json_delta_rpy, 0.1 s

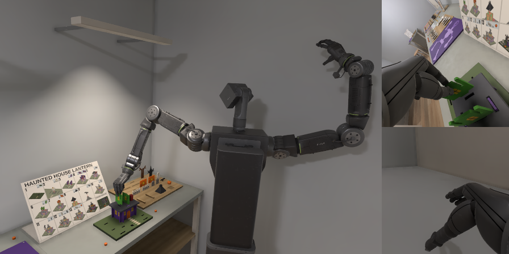R 128 -360 960, 96 28 -6, -8 45 89, 81, tips 13 -10 103, 18 89 104, 3 90 105, -11 90 102, -24 88 86. L 20 614 160, -14 -7 -99, 89 -45 -10, 0, tips 12 -34 105, 14 -46 106, 5 -37 56, -8 -35 50, -18 -35 45. Base. Camera -1123 108 818, 97 11 -21, 12 -99 6

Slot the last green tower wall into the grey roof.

{"right": {"position": {"x": 0.4, "y": 0.0, "z": 0.0}}, "left": {"position": {"x": 0.4, "y": -0.2, "z": 0.0}, "rotation": {"roll": -0.2, "pitch": -0.1, "yaw": 0.1}}}
